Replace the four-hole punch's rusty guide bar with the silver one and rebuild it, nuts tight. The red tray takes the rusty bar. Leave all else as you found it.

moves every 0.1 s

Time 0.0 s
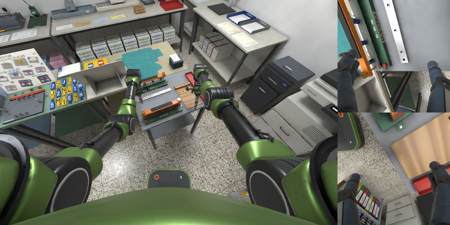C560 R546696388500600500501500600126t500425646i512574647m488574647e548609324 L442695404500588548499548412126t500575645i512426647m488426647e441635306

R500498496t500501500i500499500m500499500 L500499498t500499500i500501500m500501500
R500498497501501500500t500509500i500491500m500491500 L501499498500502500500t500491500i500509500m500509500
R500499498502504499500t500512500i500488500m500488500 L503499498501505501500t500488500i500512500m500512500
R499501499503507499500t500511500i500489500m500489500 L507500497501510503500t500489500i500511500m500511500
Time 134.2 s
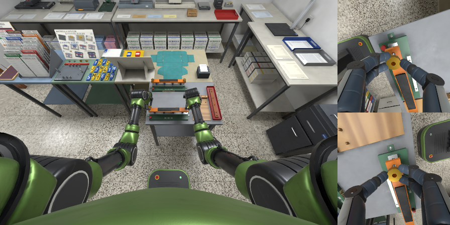C560 R533707379499600496485496401017t500482645i512517647m488516646e545651278 L457706379500600500539500592018t500520645i512485647m488483646e443653276

hold
R501499499
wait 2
R501500498500499500500 L500500499
R501503497500497499500 L500502498501498500500
R501505497500496499500 L500504498
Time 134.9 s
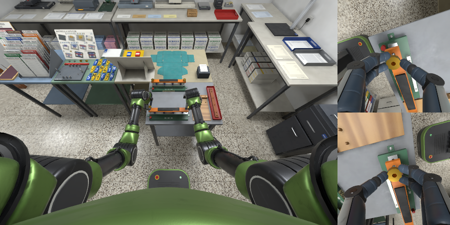C560 R533707379500600496486496401017t500482645i512517647m488516646e545652278 L457707379500600500538500593018t500520645i512485647m488483646e443653276

R501506498 L500506498
R501506498 L500506499500499500500
R501506499 L500507499
R500506499 L500506499
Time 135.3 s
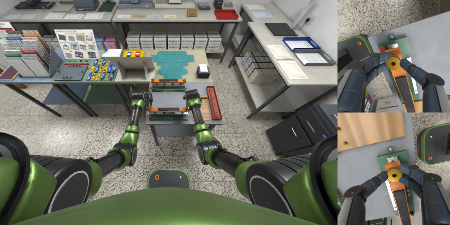C560 R534709379500600496488496401017t500482645i512517647m488516646e545652278 L457709379500600500537500593018t500520645i512485647m488483646e443653276

R500506499 L501506499
R500506499 L501506499
R500506498 L500506499
R500505499 L500505498
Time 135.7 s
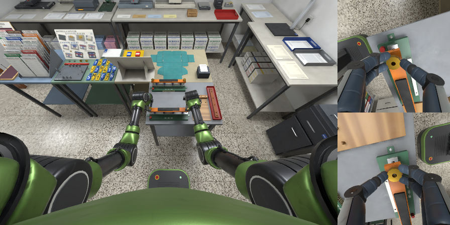C560 R534712379500600496488496401017t500482645i512517647m488516646e545652278 L457711379500600500537500593018t500520645i512485647m488483646e443653276

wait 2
Rt500512495i500489496m500490496 Li500508497
Rt500510497i500490497m500491497
Lt500487495i500509496m500510496
R501500498501502500500 L501500499500502499500t500485495i500511496m500512496
R501500499501511500500t500512496i500489496m500490497 L501500499500511499500
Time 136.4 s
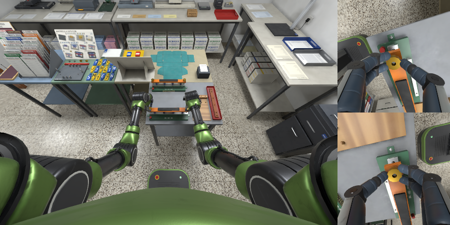C560 R534712379500600496488496401017t500482645i512516647m488516646e545652278 L457712379500600500537500593018t500520645i512486646m488484646e443653276

R501500498501524500500t500514495i500488496m500489496 L501500499500524500500
R501500498500542499500t500516494i500487495m500488495 L501500499500542500500
R501500498500557498500 L501500499500557500500
R501500498501567498500 L501500499500566500500
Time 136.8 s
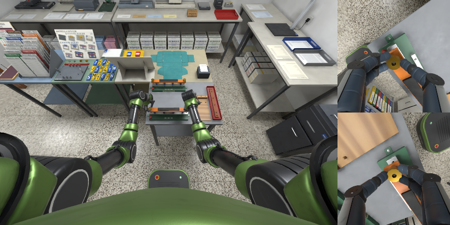C560 R534712379499600496452496412017t500482645i512515647m488515646e543650280 L457712379500600499569501573018t500520645i512486646m488484646e442651280

R501500498501572498500m500489496 L501500499501570499500
R501500498502573497500 L501500498500572499500
R501500498501573497500 L501500498500572498500
R501500498500573498500 L501500498499572499500
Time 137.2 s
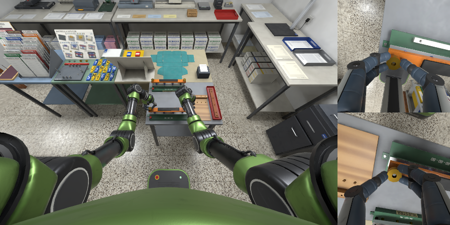C560 R534712379499600499404499474016t500482645i512515647m488515646e538644291 L457712379499600500600501503018t500520645i512486646m488484646e440645292

R501500498500573499500 L501500498499571499500
R501500498500573499500 L501500498499571500500
R501499498500573499500 L501500498499571500500
R501499498500573500500 L501500497499572500500
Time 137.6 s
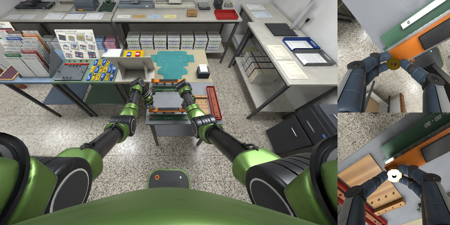C560 R534712379499600501415499552016t500482645i512516646m488515646e537633306 L458712379500600501572501431018t500520645i512486646m488484646e442634307

R501499498500573500500 L500500497499572500500
R501499498499573501500 L500500497499572501500
R501499498499573501500 L500500497499571501500
R501499498499573502500 L499500497499572501500
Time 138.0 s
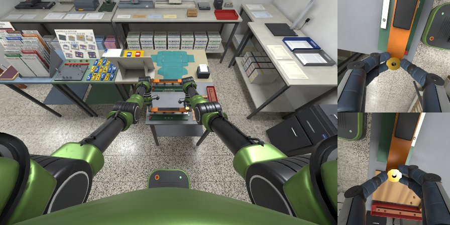C560 R534712379501600502479499598016t500482645i512516647m488515646e540622316 L458712379501600501501501400017t500520645i512486646m488484646e449623317

R500500499500573502500 L499500497500572501500
R500500499500573502500 L499500497500572501500
R500500499500574502500 L499500498501571502500
R500500499500574502500 L499500498501571502500
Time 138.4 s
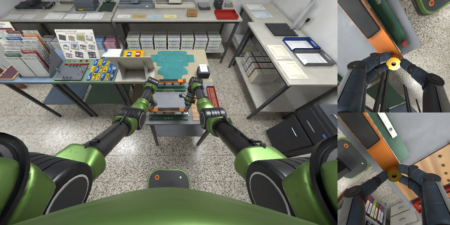C560 R533712379501600501556498583016t500482645i512515646m488515646e547630310 L458712379502600500429501430017t500520645i512486646m488484646e454630310

R501500499501574502500 L499500498501572502500
R501500499501573502500 L499500499501572501500
R501500499501573502500 L499500499501572501500
R501500499501573503500 L499500499502572501500
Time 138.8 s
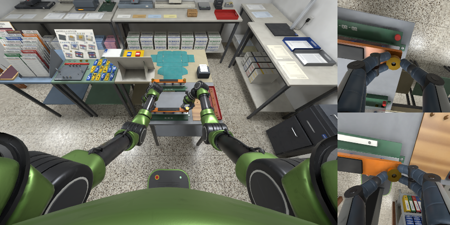C560 R533712379502600500599498516016t500482645i512515646m488515646e550642295 L458712378501600499400501501017t500520645i512486646m488484646e454642296

R501500499501574502500 L499500499502572501500
R501500499502574502500 L499500499502572501500
R501500499502570501500 L500500500502572500500
R500499499503550502500 L500500500502572500500
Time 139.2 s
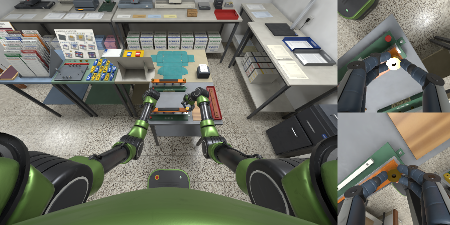C560 R534712379501600499579499439017t500481645i512515646m488515646e550650282 L457712378500600498431502573017t500520645i512486646m488484646e450650282

R500499499502528501500 L500500500503568500500
R500499499502511501500 L500500500503550500500t500484494i500509496m500511496
hold
hold
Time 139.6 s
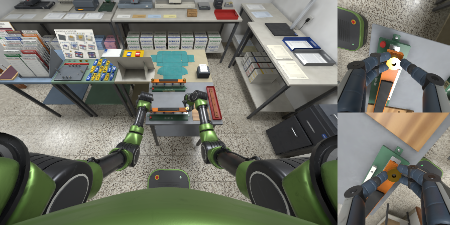C560 R533712379500600500562500422017t500481645i512515646m488515646e549652278 L457712379499600499486501599017t500520645i512486646m488484646e446653276

hold
hold
hold
R501499499500498500500t500508497i500494498m500495498 L502499499501499500500t500492497i500505498m500506498
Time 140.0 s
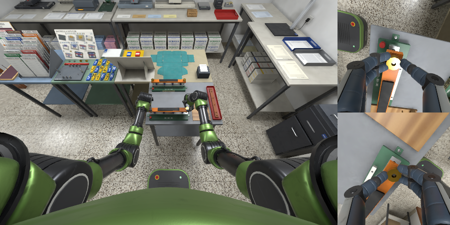C560 R533712379500600501562501421017t500481645i512515646m488515646e549652278 L457712379500600500488500599017t500520645i512486646m488484646e445653275

R501498499500496500500t500499500i500499500m500499500 L502499499501497500500t500501500i500501500m500501500
R501498499500491500500t500499500i500502500m500502500 L502499500500492500500t500502500i500499500m500499500
R500498499501484500500t500498500i500503500m500503500 L501499500500484499500t500502500i500497500m500497500
R500499499501467500500t500497500i500504500m500504500 L501499500500466500500t500503500i500496500m500496500
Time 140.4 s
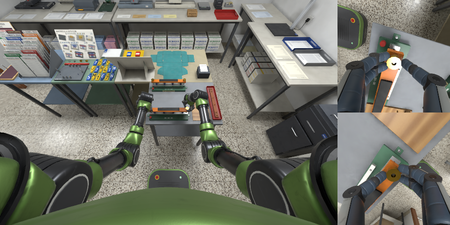C560 R533712379500600501571500429022t500478646i512517647m488517646e549651279 L457712379500600500478500597022t500522645i512484646m488482646e446653276

R500499499500449500500t500494500i500509500m500508500 L500499499500449500500t500505500i500491500m500493500
R500499499500435500500t500494500i500507500 L500499500500436501500t500505500
R500498500500428500500 L500498500501430501500t500502500
R499498500500426500500t500500499 L500498501501428501500
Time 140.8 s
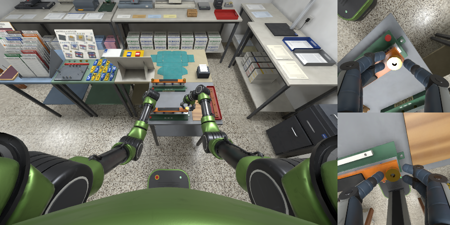C560 R533713378501600501598499481034t500473646i512524647m488524646e550647289 L457712379501600499427501569034t500527645i512476646m488476646e449650283

R499498500500426500500t500501500 L499498500500427501500
R499498499499427500500 L499498499500428501500
R499498498499427500500 L499498498499428501500
R499497497499427500500 L499498498499428501500
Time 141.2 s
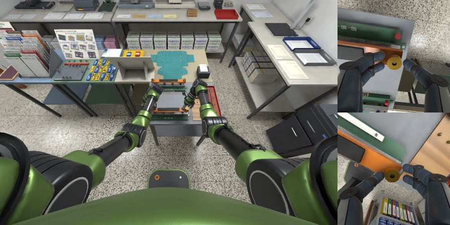C560 R534713379501600502574498567034t500473646i512525647m488524646e549636303 L457712378501600501401501485034t500526645i512475646m488475646e453641296

R499497497499426500500m500501501 L499497498499427501500
R499497497499426499500 L499497498498427501500
R499497497499426499500 L499497498498428500500
R500497496499426498500 L499497497499428500500
